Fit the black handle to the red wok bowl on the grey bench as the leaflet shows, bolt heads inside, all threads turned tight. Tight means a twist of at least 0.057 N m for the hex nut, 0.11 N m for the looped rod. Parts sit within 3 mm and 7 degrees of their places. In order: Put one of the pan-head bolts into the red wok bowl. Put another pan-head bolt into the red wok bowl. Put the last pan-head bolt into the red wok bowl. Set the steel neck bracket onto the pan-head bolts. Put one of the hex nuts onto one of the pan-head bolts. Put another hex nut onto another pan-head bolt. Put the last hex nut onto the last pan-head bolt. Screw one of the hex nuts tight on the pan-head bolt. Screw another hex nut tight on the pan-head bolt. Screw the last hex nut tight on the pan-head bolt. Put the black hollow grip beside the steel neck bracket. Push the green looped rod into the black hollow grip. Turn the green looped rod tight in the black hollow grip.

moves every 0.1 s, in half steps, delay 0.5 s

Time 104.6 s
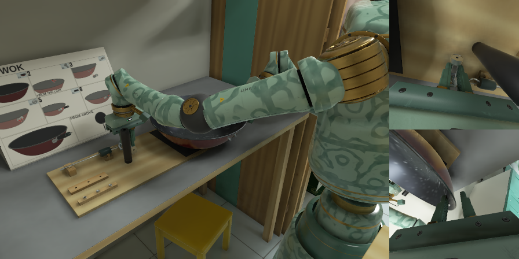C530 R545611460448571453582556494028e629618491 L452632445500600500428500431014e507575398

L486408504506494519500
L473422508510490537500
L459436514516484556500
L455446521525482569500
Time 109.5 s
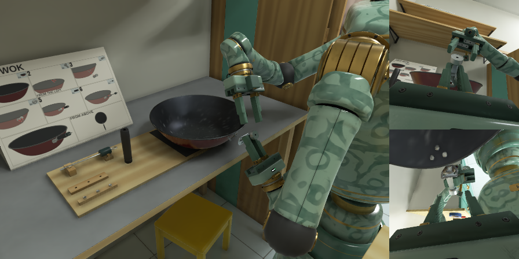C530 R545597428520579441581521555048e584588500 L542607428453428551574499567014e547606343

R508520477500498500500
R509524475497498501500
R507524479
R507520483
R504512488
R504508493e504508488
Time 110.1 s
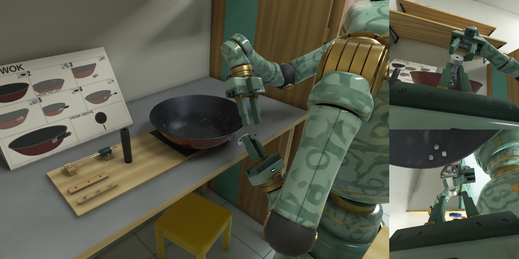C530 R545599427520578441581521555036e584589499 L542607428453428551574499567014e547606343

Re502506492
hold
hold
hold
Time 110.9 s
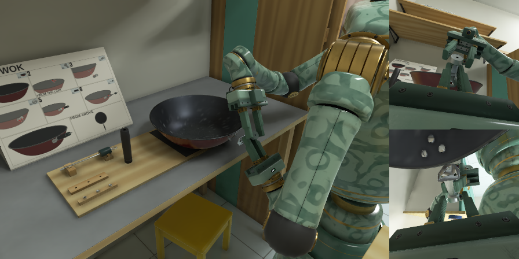C530 R547605422520578441580522555036e587594494 L542607428453428551574499567014e547606343

hold
hold
hold
L500498500502500501530
hold
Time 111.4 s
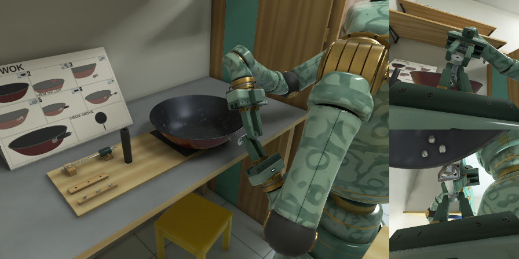C530 R546605422520578440580521555023e586594494 L541607428453428551574499567014e547606343

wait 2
L504502497
L508508493
L509516487495500497500
L508524481489502492500
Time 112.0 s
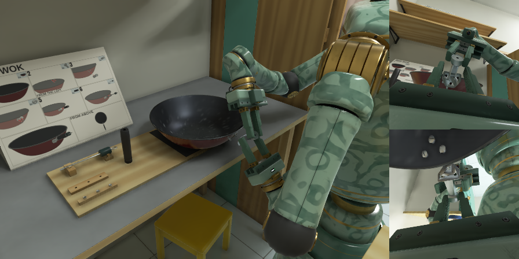C530 R546605422520578441580522555023e587594494 L541607428453428551574499567044e547606343

R500500500502500501500 L506528480483502484500
R500500500504500502500 L501528480478502482500
R500502500506500505500 L499524481478502482500
R499504497511500510500 L498516487485502485500
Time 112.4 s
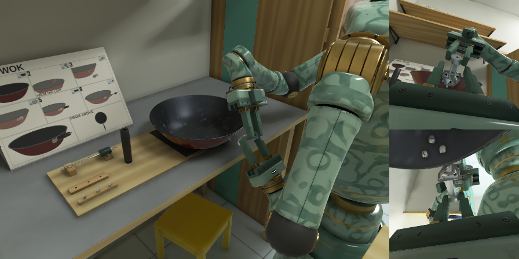C530 R546605422520578441580522555023e587594494 L542608427453428551574499567044e548607343

R497506496515502515500 L499508493490502493500
R497508496518502518500
R497510496521502520500
R497508496523502521500e494496490
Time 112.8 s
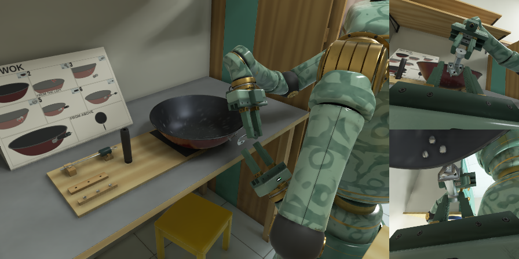C530 R546605422519579442580521556023e586594494 L543614423446442561575500566044e548603337

R497508496521502520500
R499506497517502516500
R498504499512500511500
R498502499507500508500
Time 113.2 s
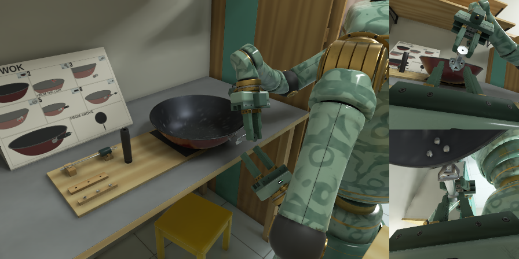C530 R546607421509587451578524558023e586593493 L543616421444448565576500565044e547600334

R501502498504500505500
hold
R500498500
hold
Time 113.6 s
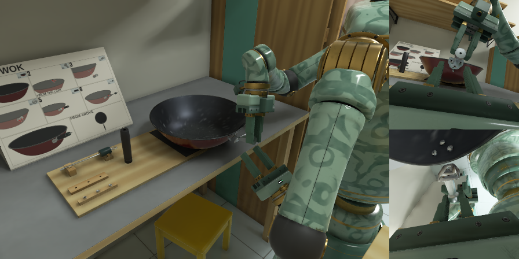C530 R545608420497593464576526560023e584592492 L543616421444448565576500565044e547600334

hold
hold
hold
hold
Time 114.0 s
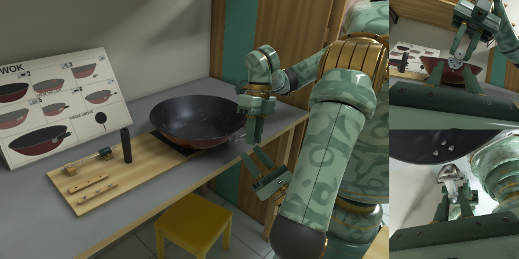C530 R545609420494594467575526561023e584591491 L543616421444448565576500565044e547600334

L502498501
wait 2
L500500500
hold
R501502503
R497506505
R495510509498502499500
R493514512497502496500
R493516514497502496500
R490514515
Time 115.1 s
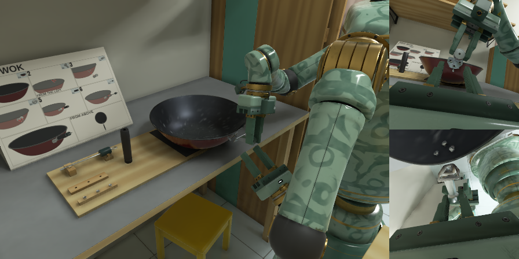C530 R545609420494594467575526561023e584591491 L543616421444448565576500565044e547600334

R492508511
R494502508
hold
hold
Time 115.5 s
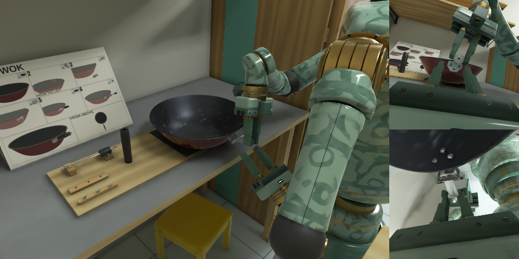C530 R544612422496594465576526560023e585593492 L543616421444448565576500565044e547600334

R500500500
hold
hold
hold
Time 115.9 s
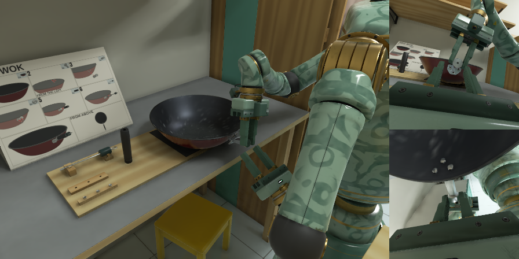C530 R542613424496594465576526559023e586594493 L543616421444448565576500565044e547600334

hold
R500498500
R497496501
R496496503
R498496504
hold
R499498502
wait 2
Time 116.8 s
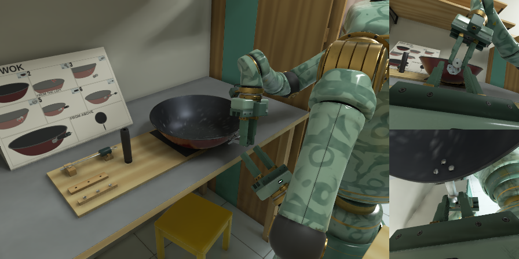C530 R542613425496594465576526559023e586593493 L543616421444448565576500565044e547600334

hold
R503498499
hold
R499498502
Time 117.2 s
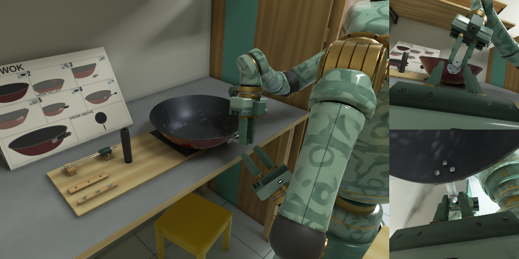C530 R541613425496594465576526559023e586593493 L543616421444448565576500565044e547600334

hold
hold
hold
hold
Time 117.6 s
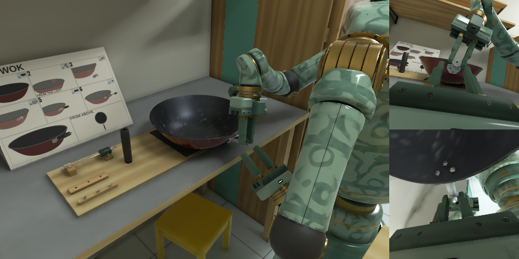C530 R541613425496594465576526559023e586593493 L543616421444448565576500565044e547600334

hold
R502498501
hold
hold
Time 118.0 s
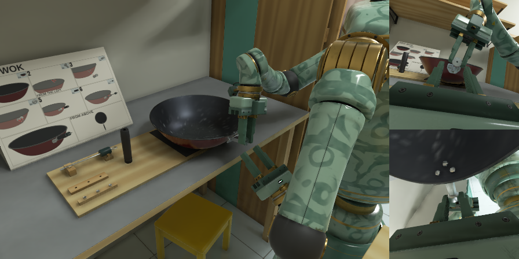C530 R541612425496594465576526559023e586593493 L543616421444448565576500565044e547600334

hold
hold
hold
hold
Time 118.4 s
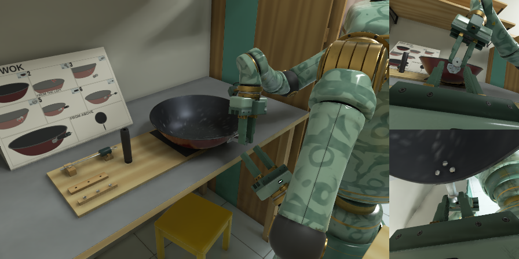C530 R541612425496594465576526559023e586593494 L543616421444448565576500565044e547600334

hold
hold
hold
hold
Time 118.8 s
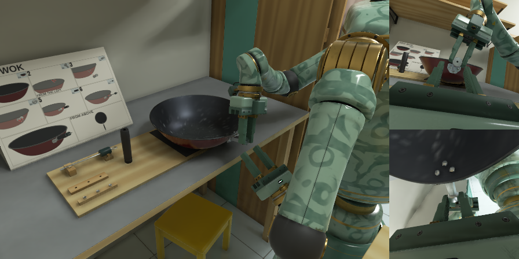C530 R541612426496594465576526559023e586593494 L543616421444448565576500565044e547600334

hold
R500500500
Re504504493
hold
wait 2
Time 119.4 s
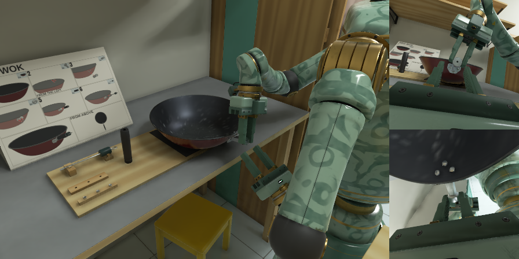C530 R541612426496594465576526559023e586593494 L543616421444448565576500565044e547600334

R502498501
hold
R500498500
hold
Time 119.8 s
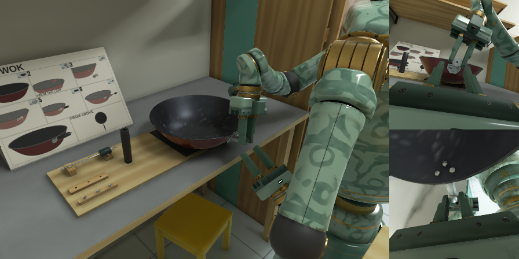C530 R541612426496594465576526559023e586593493 L543616421444448565576500565044e547600334

hold
hold
hold
hold
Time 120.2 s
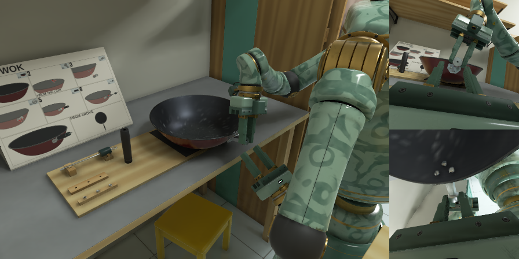C530 R541612426496594465576526559023e586593493 L543616421444448565576500565044e547600334

hold
R501500498
hold
hold
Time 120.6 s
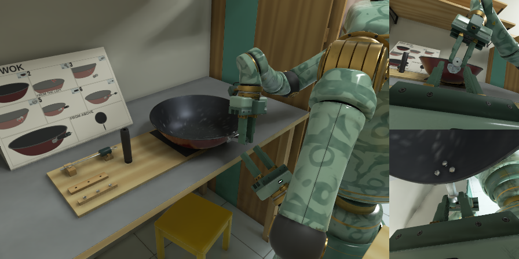C530 R541612426496594465576526559023e586593493 L543616421444448565576500565044e547600334

hold
R502498501
hold
hold
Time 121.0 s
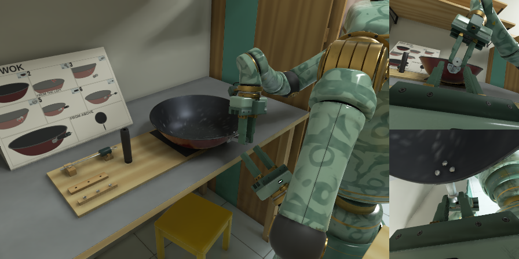C530 R541612425496594465576526559023e586593493 L543616421444448565576500565044e547600334

R499500497
hold
R500500500
hold
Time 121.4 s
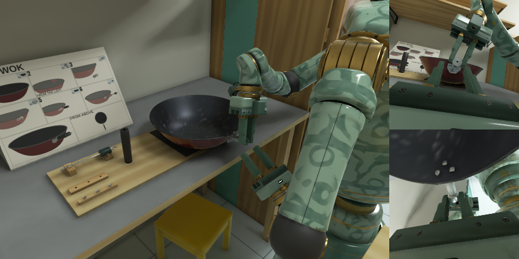C530 R541612426496594465576526559023e586593493 L543616421444448565576500565044e547600334

hold
hold
R502500501
hold
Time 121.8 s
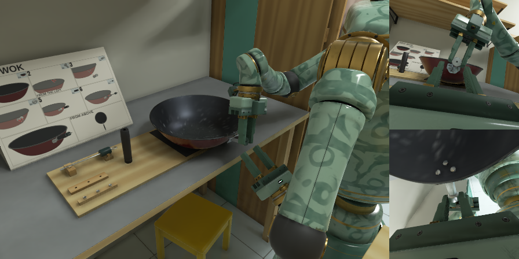C530 R541612425496594465576526559023e586593493 L543616421444448565576500565044e547600334

R502498501
hold
hold
hold
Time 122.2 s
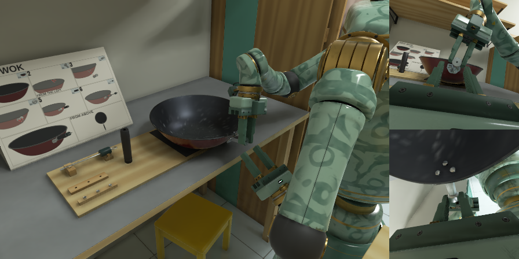C530 R541612425496594465576526559023e586593493 L543616421444448565576500565044e547600334

hold
hold
hold
hold
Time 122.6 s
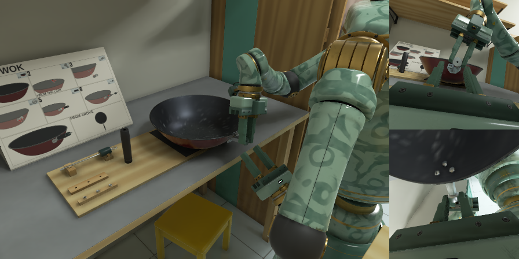C530 R541612426496594465576526559023e586593493 L543616421444448565576500565044e547600334

hold
hold
hold
hold
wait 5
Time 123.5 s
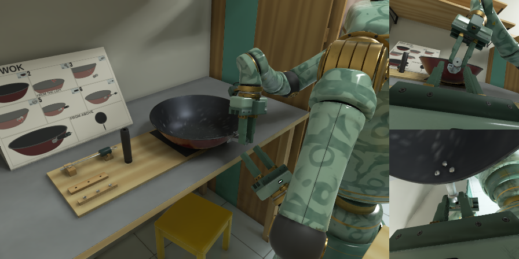C530 R541612426496594465576526559023e586593493 L543616421444448565576500565044e547600334

R500500500
hold
hold
hold
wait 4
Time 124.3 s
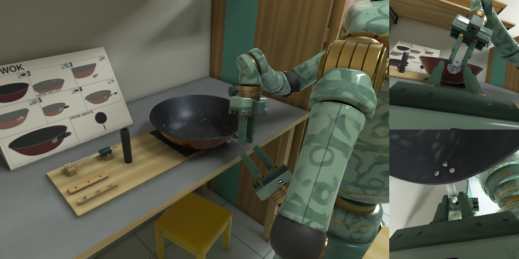C530 R541613426496594465576526559023e586593493 L543616421444448565576500565044e547600334

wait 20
R501498498
hold
R503500499
R503500499
hold
hold
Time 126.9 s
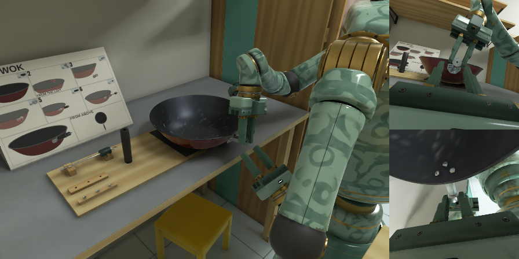C530 R541613426496594465576526559023e586593493 L543616421444448565576500565044e547600334

hold
R500500500
hold
hold
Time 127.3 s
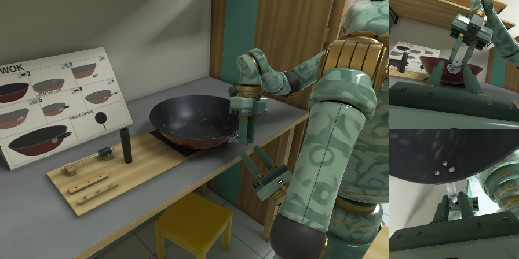C530 R541613425496594465576526559023e586593493 L543616421444448565576500565044e547600334

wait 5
R499498502
hold
hold
hold
R500498500
hold
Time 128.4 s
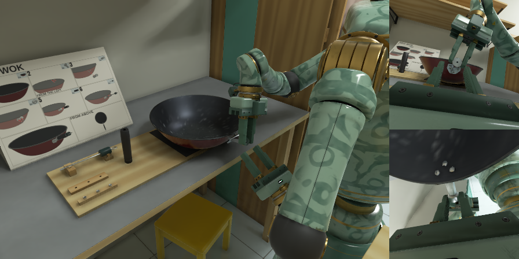C530 R541613425496594465576526559023e586593493 L543616421444448565576500565044e547600334

hold
hold
R502500501
hold
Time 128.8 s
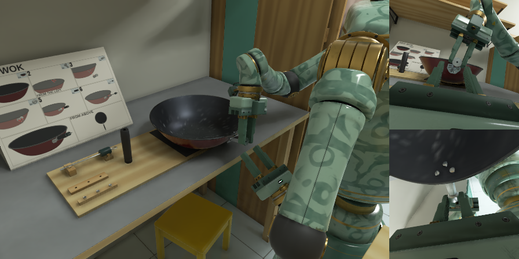C530 R541613426496594465576526559023e586593493 L543616421444448565576500565044e547600334

hold
hold
hold
hold
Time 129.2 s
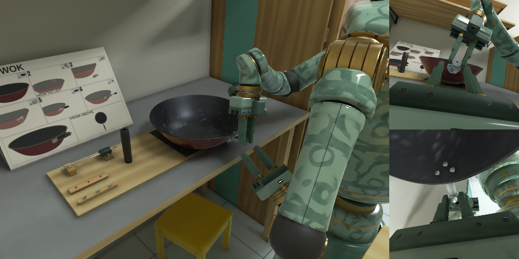C530 R541612426496594465576526559023e586593493 L543616421444448565576500565044e547600334

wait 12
R500498500
hold
hold
R499498502
hold
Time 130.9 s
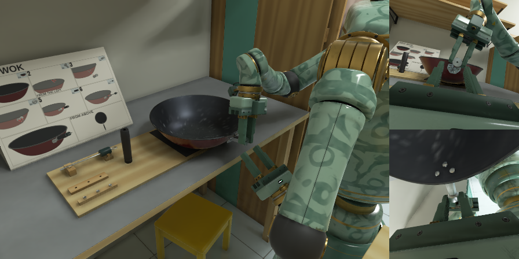C530 R541613426496594465576526559023e586593493 L543616421444448565576500565044e547600334

hold
R502498501
hold
R499498502
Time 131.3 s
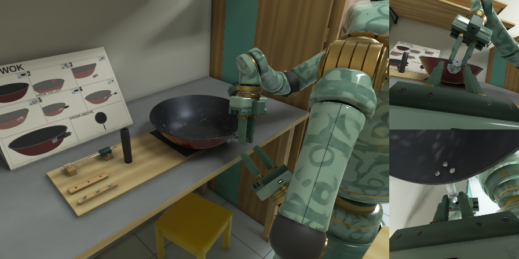C530 R541612426496594465576526559023e586593493 L543616421444448565576500565044e547600334

R499498502
hold
hold
hold
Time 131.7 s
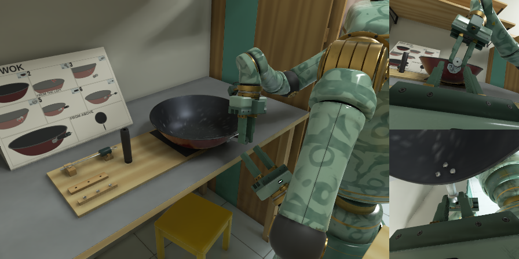C530 R541612426496594465576526559023e586593493 L543616421444448565576500565044e547600334

hold
R500498500
hold
R500498500
